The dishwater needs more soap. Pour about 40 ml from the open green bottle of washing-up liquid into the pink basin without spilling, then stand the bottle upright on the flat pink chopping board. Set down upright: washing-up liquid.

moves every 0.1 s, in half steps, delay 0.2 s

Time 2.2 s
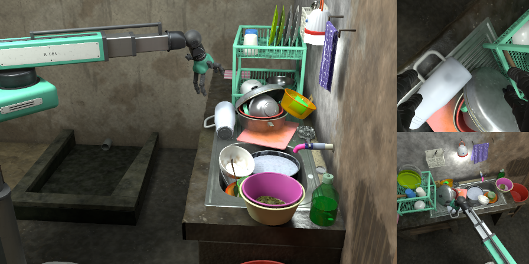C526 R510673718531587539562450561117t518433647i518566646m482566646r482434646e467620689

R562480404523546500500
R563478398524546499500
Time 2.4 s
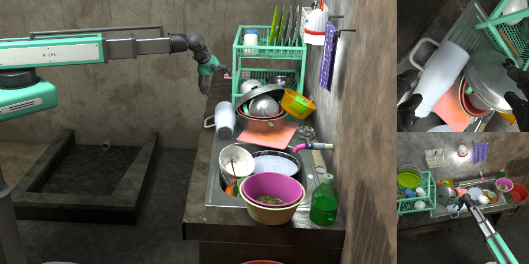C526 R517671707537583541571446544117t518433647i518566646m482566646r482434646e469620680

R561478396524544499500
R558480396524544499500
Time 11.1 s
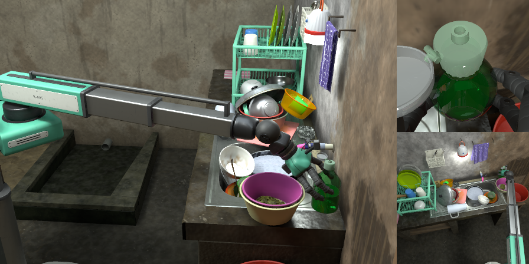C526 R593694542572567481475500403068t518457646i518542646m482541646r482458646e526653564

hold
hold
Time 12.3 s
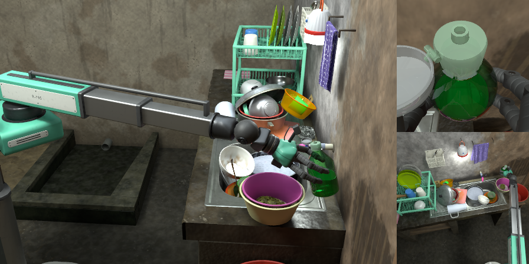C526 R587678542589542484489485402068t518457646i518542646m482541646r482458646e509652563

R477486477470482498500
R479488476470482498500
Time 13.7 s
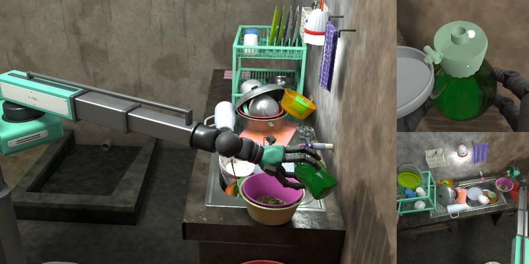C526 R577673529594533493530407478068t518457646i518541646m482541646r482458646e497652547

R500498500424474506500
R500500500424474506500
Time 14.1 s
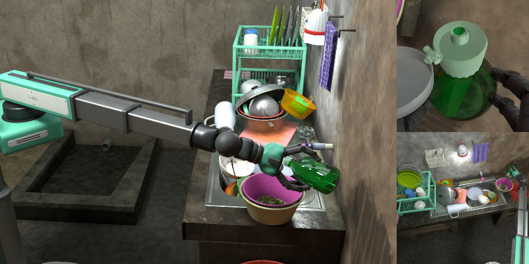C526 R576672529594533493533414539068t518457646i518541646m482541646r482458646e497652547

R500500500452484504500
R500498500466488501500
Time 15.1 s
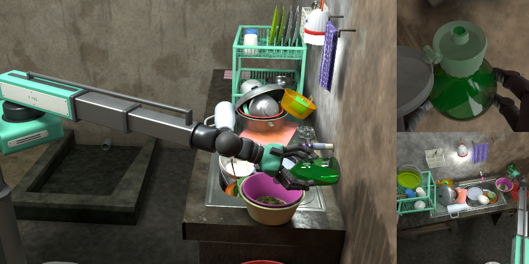C526 R576673529594533493524450583068t518457646i518541646m482541646r482458646e497652547

hold
hold
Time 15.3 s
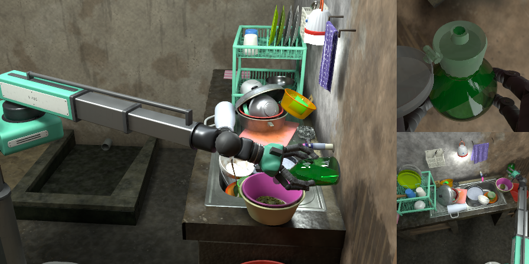C526 R576673529594533493524450583068t518457646i518541646m482541646r482458646e497652547

hold
hold
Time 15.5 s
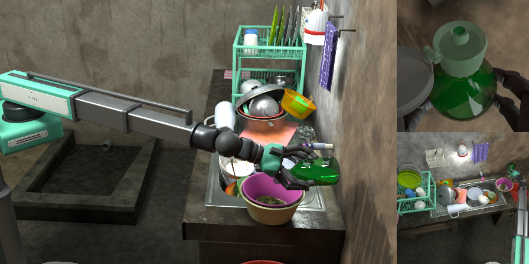C526 R576673529594533493524450583068t518457646i518541646m482541646r482458646e497652547

hold
hold
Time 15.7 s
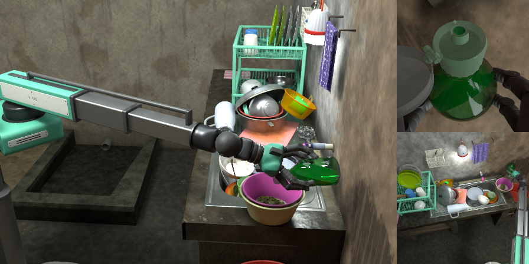C526 R576673529594533493524450583068t518457646i518541646m482541646r482458646e497652547

hold
hold
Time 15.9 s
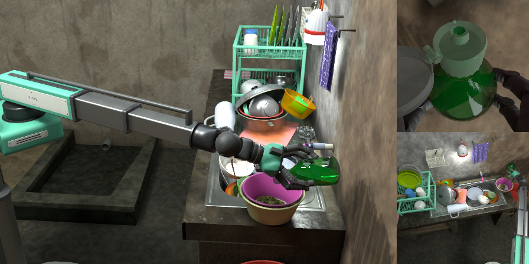C526 R576673529594533493524450583068t518457646i518541646m482541646r482458646e497652547

Rt500515499i500477497m500476496r500525496
Rt500526495i500462490m500461489r500540489
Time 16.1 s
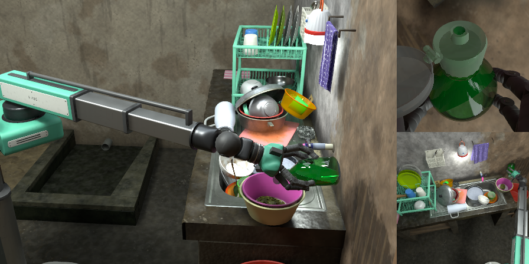C526 R576673529594533493524450583068t518457646i518541646m482541646r482458646e497652547

Rt500533492i500453484m500453482r500549483
Rm500453482
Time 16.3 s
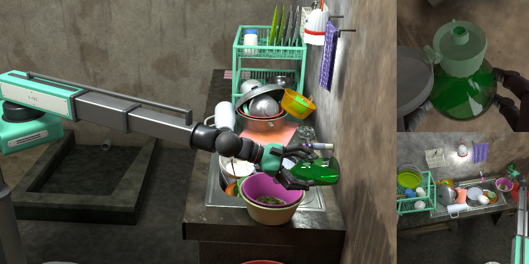C526 R576673529594533493524450583068t518457646i518541646m482541646r482458646e497652547

Rm500453482
hold
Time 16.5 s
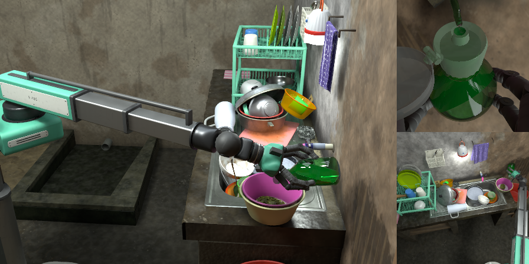C526 R576673529594533493524450583065t519459646i518540646m482540646r482459646e497652547

hold
hold
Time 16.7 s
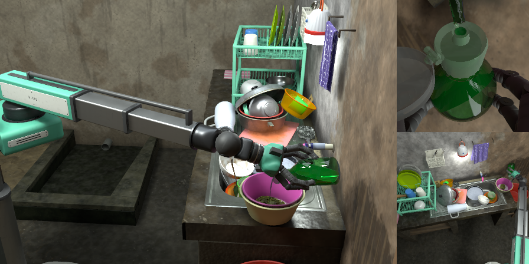C526 R576673529594533493524450583065t519460646i518540646m482539646r482460646e497652547

hold
hold
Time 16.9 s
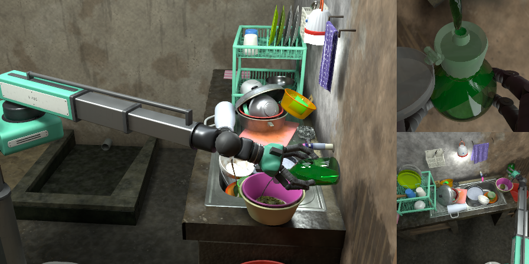C526 R576673529594533493524450583065t519460646i518540646m482539646r482460646e497652547

hold
hold
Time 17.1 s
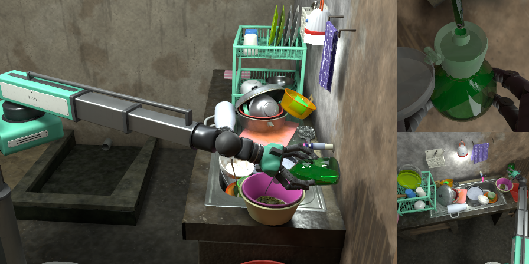C526 R576673529594533493524450583065t519460646i518540646m482539646r482460646e497652547

hold
hold
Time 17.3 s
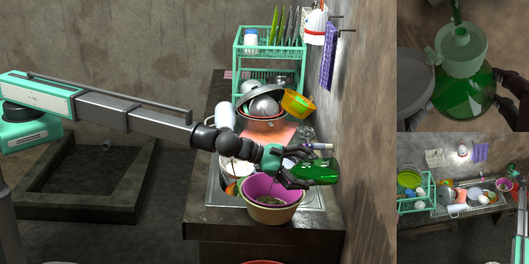C526 R576673529594533493524450583065t519460646i518540646m482539646r482460646e497652547

hold
hold
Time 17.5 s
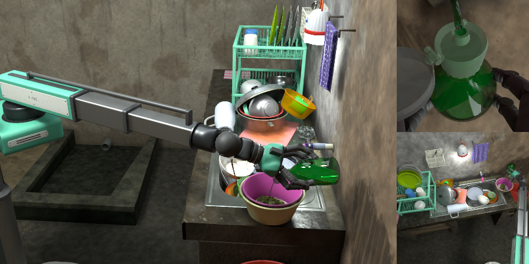C526 R576673529594533493524450583065t519460646i518540646m482539646r482460646e497652547

hold
hold
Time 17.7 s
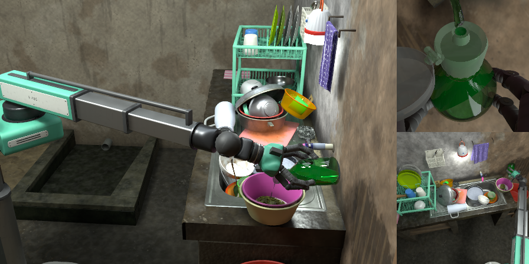C526 R576673529594533493524450583065t519460646i518540646m482539646r482460646e497652547

hold
Rt500524496i500462489m500462488r500539489
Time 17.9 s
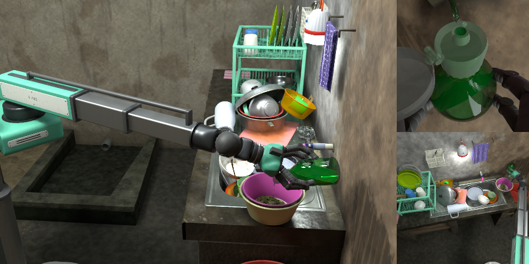C526 R576673529594533493524450583065t519460646i518540646m482539646r482460646e497652547

Rt500517498i500471494m500471493r500530494
Rt500513499i500477496m500476495r500524496
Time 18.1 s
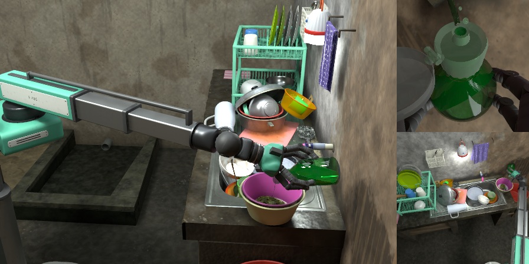C526 R576673529594533493524450583065t519460646i518540646m482539646r482460646e497652547

Rt500511499i500481497m500480496r500520497
Rt500509500i500485498m500484498r500518498
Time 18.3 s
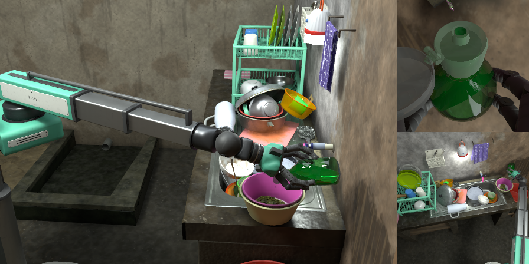C526 R576673529594533493524450583065t519459646i518540646m482540646r482459646e497652547

Rt500508500i500487498m500486498r500516498
Rt500516498i500477496m500476495r500526495
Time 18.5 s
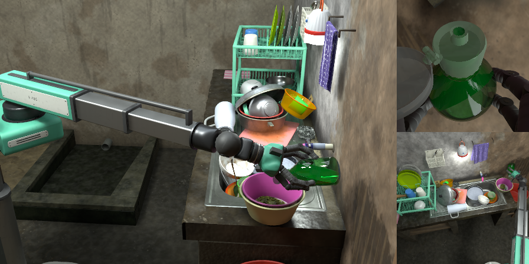C526 R576673529594533493524450583067t519458646i518540647m482540646r482458646e497652547

Rt500526495i500464490m500463489r500539489
Rt499527495i500463490m500462489r500541489
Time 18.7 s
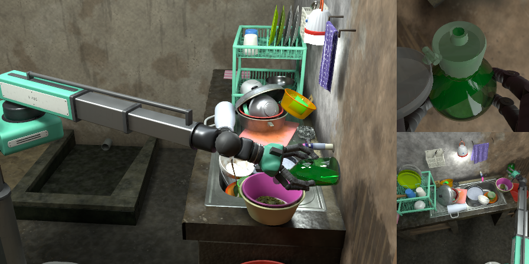C526 R576673529594533493524450583068t519457647i518541647m482540646r482458647e497652547

Ri500462490
Rm500462488
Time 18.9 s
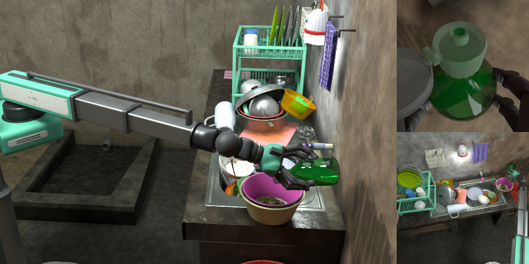C526 R576673529594533493524450583067t519458646i518541646m482540646r482458646e497652547

Rt500524495
hold
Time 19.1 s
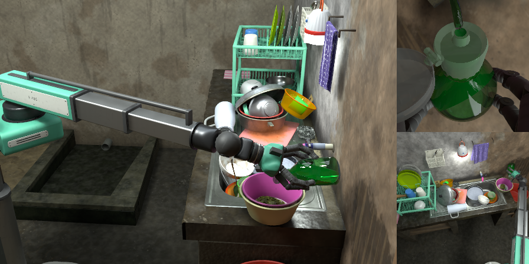C526 R576673529594533493524450583066t518459646i518541646m482540646r482459646e497652547

hold
hold
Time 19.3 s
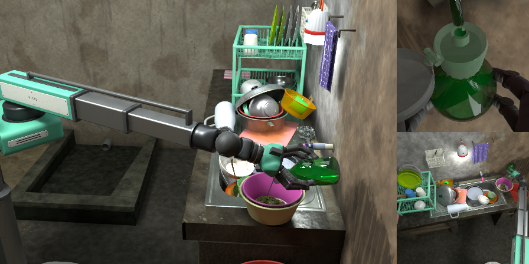C526 R576673529594533493524450583065t518459646i518540646m482540646r482459646e497652547

hold
hold
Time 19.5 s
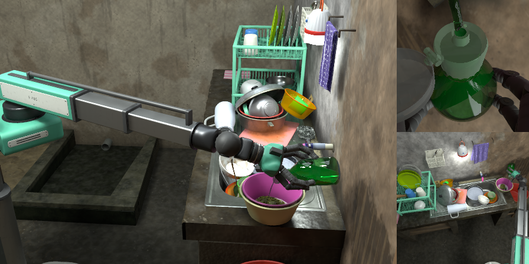C526 R576673529594533493524450583065t519459646i518540646m482540646r482459646e497652547

hold
hold
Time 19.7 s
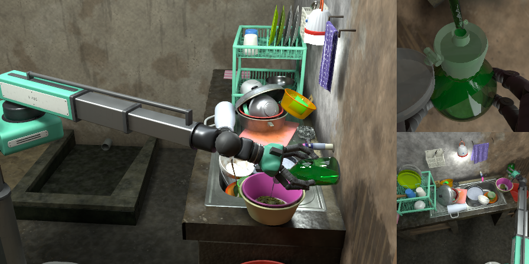C526 R576673529594533493524450583065t519459646i518540646m482540646r482459646e497652547

hold
hold
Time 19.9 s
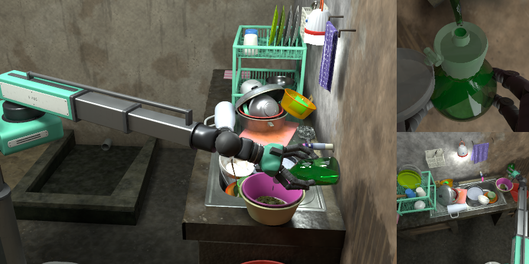C526 R576673529594533493524450583065t519459646i518540646m482540646r482459646e497652547

hold
hold
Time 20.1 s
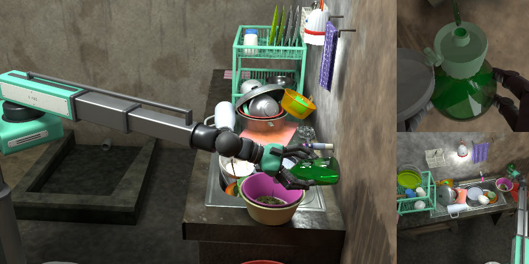C526 R576673529594533493524450583065t519459646i518540646m482540646r482459646e497652547

hold
hold
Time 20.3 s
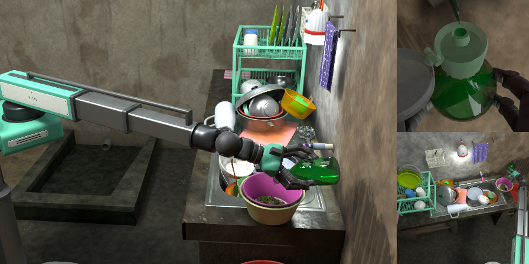C526 R576673529594533493524450583065t519459646i518540646m482540646r482459646e497652547

Rt500521497i500466492m500466491r500534492
Rt500516498i501473495m500473494r500527495
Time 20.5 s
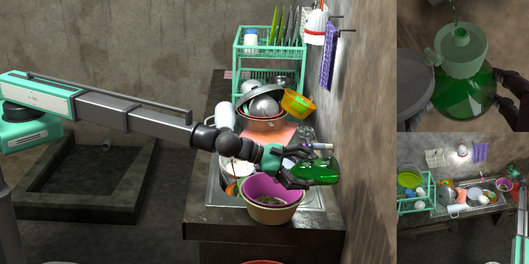C526 R576673529594533493524450583065t519459646i518540646m482540646r482459646e497652547

Rt500512499i501478496m501478496r501522496
Rt500510499i501482497m501482497r501519497
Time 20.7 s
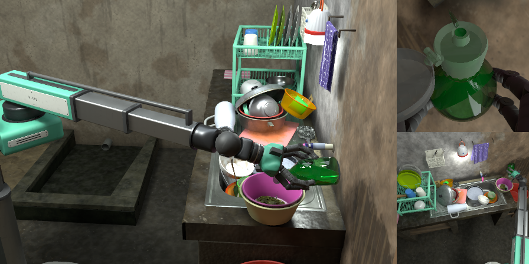C526 R576673529594533493524450583065t519459646i518540646m482540646r482459646e497652547

Rt500508500i501485498m501484498r501516498
Rt499508499i501487498m501486498r501515498
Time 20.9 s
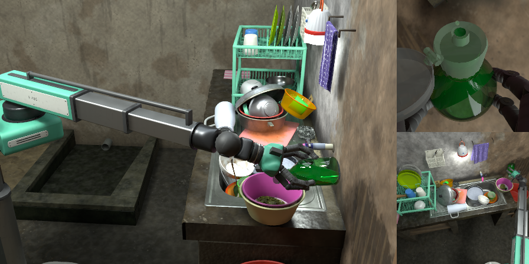C526 R576673529594533493524450583066t519458646i518541646m482540646r482459646e497652547

Rt499507500i501489499m501488499r501514499
Rt500513499i501481498m501480497r501522497
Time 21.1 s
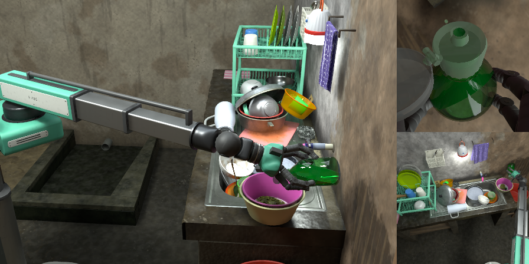C526 R576673529594533493524450583068t519457647i518541646m482540646r482458646e497652547

Rt500522496i501469493m501469492r501534492
Rt500523496i501467492m501467491r501536491
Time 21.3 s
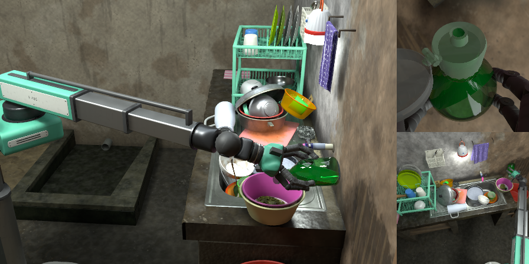C526 R576673529594533493524450583069t518457647i518541646m482540646r482457646e497652547

Rm501467491
Rm501466491
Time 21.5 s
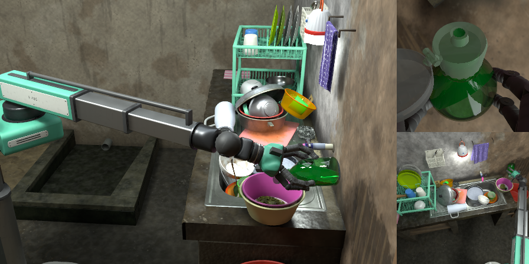C526 R576673529594533493524450583068t519457647i518541647m482540646r482458646e497652547

hold
hold
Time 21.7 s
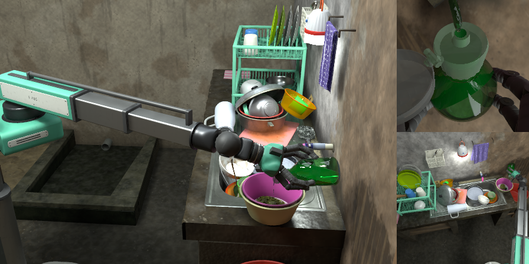C526 R576673529594533493524450583066t519459646i518541646m482540646r482459646e497652547

hold
hold
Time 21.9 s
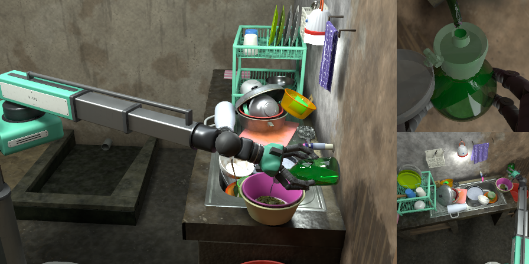C526 R576673529594533493524450583066t519459646i518541646m482540646r482459646e497652547

hold
hold
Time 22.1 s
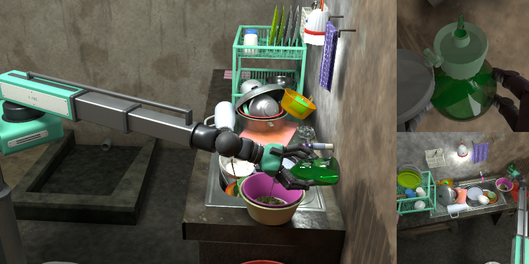C526 R576673529594533493524450583066t519459646i518541646m482540646r482459646e497652547

hold
hold
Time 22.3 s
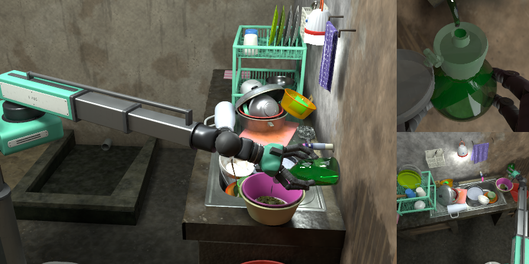C526 R576673529594533493524450583066t519459646i518541646m482540646r482459646e497652547

hold
hold
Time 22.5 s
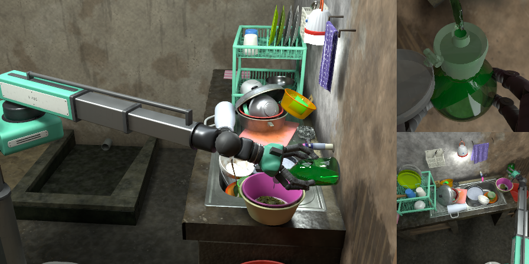C526 R576673529594533493524450583066t519459646i518541646m482540646r482459646e497652547

hold
hold
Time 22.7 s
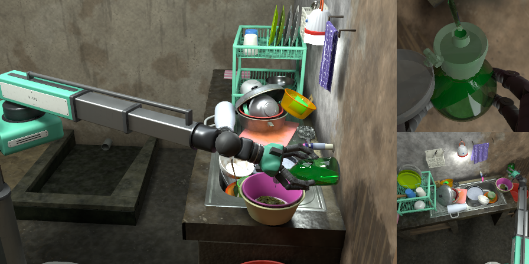C526 R576673529594533493524450583066t519459646i518541646m482540646r482459646e497652547

hold
hold
